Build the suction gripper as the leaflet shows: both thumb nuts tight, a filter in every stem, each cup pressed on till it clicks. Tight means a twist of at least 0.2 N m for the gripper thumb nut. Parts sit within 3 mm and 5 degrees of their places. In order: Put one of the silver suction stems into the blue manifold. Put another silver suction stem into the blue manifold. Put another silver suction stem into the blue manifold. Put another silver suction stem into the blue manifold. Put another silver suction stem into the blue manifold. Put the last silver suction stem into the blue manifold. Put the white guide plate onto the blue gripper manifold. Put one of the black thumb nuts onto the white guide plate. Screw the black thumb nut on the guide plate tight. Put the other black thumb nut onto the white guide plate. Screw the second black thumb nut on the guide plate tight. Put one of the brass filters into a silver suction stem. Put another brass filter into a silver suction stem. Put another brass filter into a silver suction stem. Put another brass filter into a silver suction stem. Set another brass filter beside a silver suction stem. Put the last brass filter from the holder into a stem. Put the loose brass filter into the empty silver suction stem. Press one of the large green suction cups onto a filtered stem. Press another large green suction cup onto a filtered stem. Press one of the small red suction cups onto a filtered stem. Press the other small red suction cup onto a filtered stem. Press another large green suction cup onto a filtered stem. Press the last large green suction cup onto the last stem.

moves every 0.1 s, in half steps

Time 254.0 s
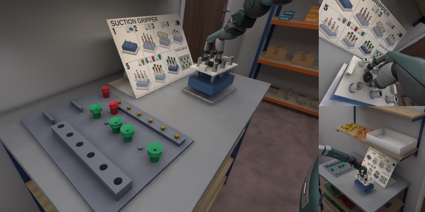C532 R552557424500600500450500586003t503534625i529558625m506545570e610467332

Rt514511497i493487494
Rt514513496i493487494
Rt514514495
Rt514516495i494486494
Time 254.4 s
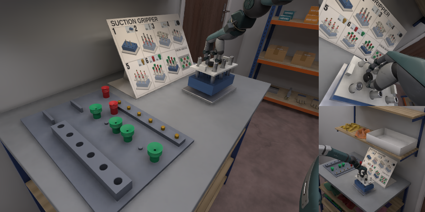C532 R552557424500600500450500586008t507530625i523561626m506545570e610467332

Ri495485494
Rt512518494i496484494
hold
Rt504499499i498502499
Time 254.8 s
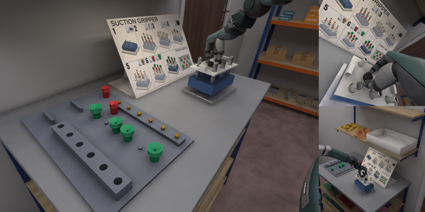C532 R553557424500600500450500586011t515528625i515563625m506545570e610467332

Rt502496500i500505500
Rt499496500i502504500
Rt494499500i507501500
Rt488503500i512497500
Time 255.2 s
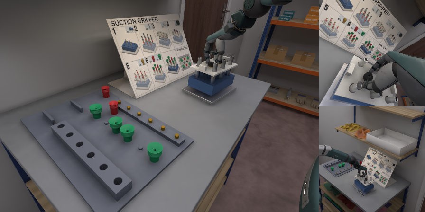C532 R552557424500600500450500586017t515524625i518567625m506545570e610467332

Rt485506500i513494500
Rt489508500i509493500
Rt499510499i502491498
Rt508514498i494486496
